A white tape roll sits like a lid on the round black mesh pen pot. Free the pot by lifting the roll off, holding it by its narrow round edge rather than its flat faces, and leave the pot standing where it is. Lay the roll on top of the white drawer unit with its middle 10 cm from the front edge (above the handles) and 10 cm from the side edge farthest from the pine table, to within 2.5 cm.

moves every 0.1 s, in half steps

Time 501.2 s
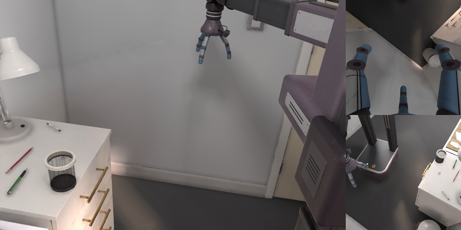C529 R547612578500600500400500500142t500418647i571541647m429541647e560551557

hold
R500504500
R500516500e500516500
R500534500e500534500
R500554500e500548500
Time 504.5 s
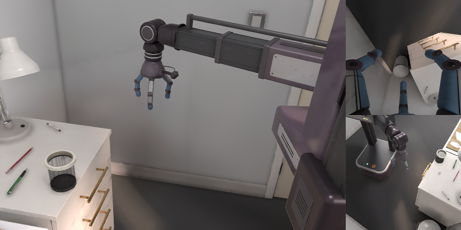C529 R490635519500600500411500454106t500439647i552530647m447531647e511574506

R408500405500478500500
R408500405499478502500
R408500405499480502500
R408500405499480502500
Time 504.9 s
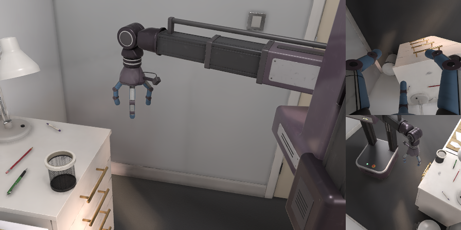C529 R474635502500600500418500443106t500439647i552530647m447531647e496574492

R408500405500482500500
R409500404500480500500
R408500405500482500500
R408500405499482502500
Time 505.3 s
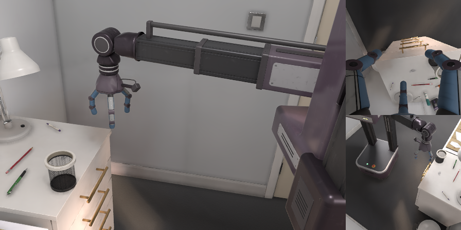C529 R458635486500600501425501434106t500439647i552530647m447531647e481574478

R408500405499482502500
R408500405499482502500
R408500405500484500500
R413500409500484500500
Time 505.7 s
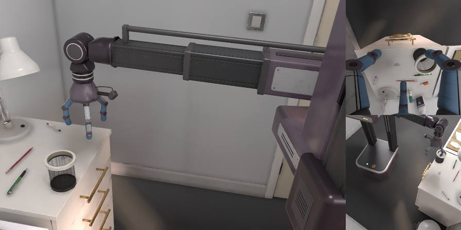C529 R441635469500600500433500426106t500439647i552530647m447531647e466574464

R423500419498486499500
R437500433497488500500
R455500453
R470500469499496502500
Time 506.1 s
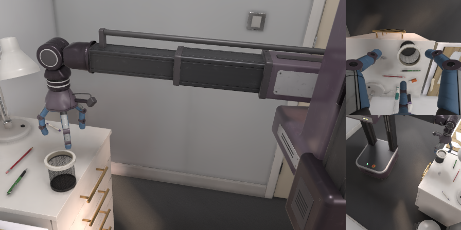C529 R429635457500600500438500421106t500439647i552530647m447531647e454574454

R483500483
hold
hold
R500500500
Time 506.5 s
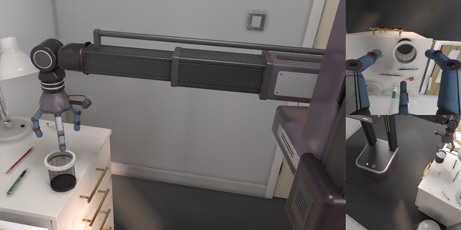C529 R427635455500600500439500421106t500439647i552530647m447531647e452574452

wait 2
R500504500
R500518500e498518499
R500536500e498536499
R500554500e498550499
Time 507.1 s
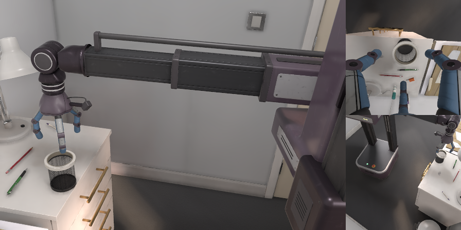C529 R427638455500600500439500421106t500439647i552530647m447531647e452576452

R500560500e500556500
R502554501e500554500
R502540501e500540500
hold
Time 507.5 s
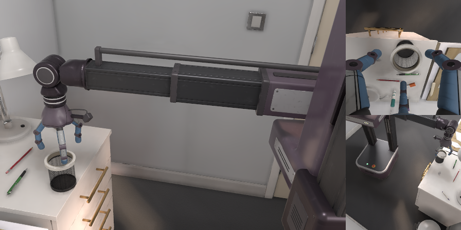C529 R427647455500600500439500421106t500439647i552530647m447531647e452586452

hold
R500498500
hold
hold
R498500496
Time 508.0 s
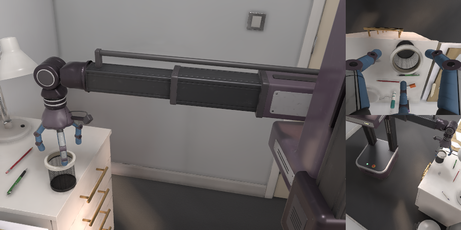C529 R427648455500600500439500421106t500439647i552530647m447531647e452586452

R497500493500498500500
R494500491
R493500490
R494500491
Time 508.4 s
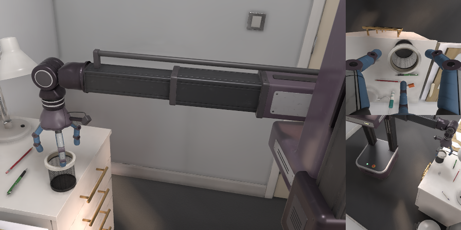C529 R426648453500600500440500420106t500439647i552530647m447531647e451586451

hold
R500500497
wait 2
R500504500
R500516500e498516499
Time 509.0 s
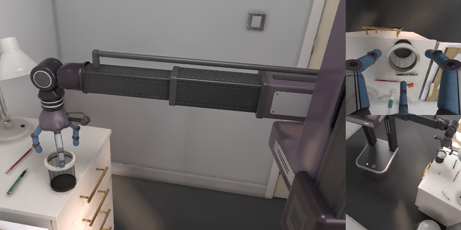C529 R426648452500600500440500420106t500439647i552530647m447531647e451586450

R500532500e498532499
R500542500e498542499
R500538500e498538499
hold
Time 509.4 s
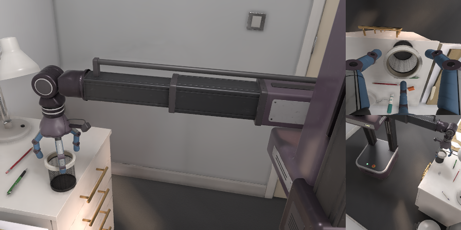C529 R426654452500600500440500420106t500439647i552530647m447531647e451592450

hold
hold
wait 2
Rt500504500i498499500m502499500
Rt500506500i497498500m503498500
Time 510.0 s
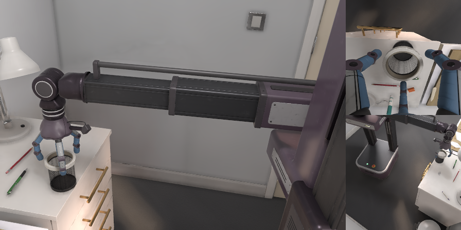C529 R426655452500600500440500420105t500440647i552530647m447530647e451593450

Rm504498500
Ri497498500m504498500
Ri497498500m504498500
Rt500501500i497498500m504498500
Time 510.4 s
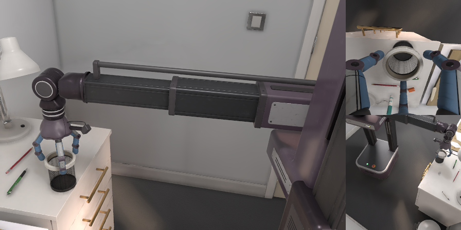C529 R426655452500600500440500420095t500445647i548528647m452528647e451593450

Rt500502500i496498500m504498500
Rt500502500i496498500m504498500
Rt500503500i496498500m504497500
Rt500503500i496498500m499500500
Rt500501500i498499500m502498500
Rt500504499i494496499m507496499
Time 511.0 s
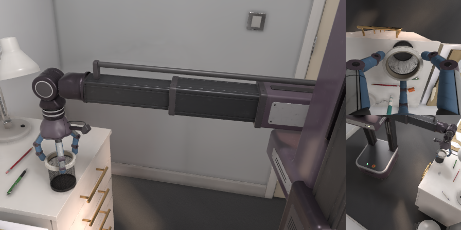C529 R426655452500600500440500420088t500447647i544526647m455526647e451593450

Rt500508499i489493498m513493498
hold
Rt500508500
Rm511494499
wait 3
R500490500e498490499
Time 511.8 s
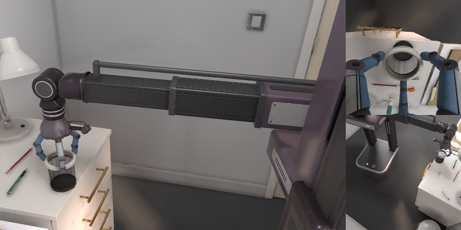C529 R426655452500600500440500420085t500448647i543524646m457525646e451593450

R500476500e498476499
R500464500e498464499
R502466501e498468499
hold
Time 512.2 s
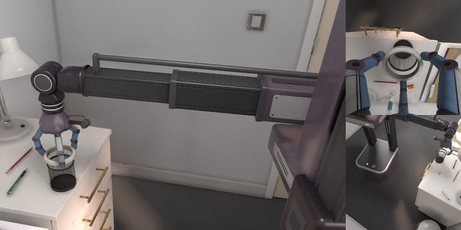C529 R426650452500600500440500420085t500448647i543524646m457525646e451589450

hold
R500500500
hold
hold
R505500513
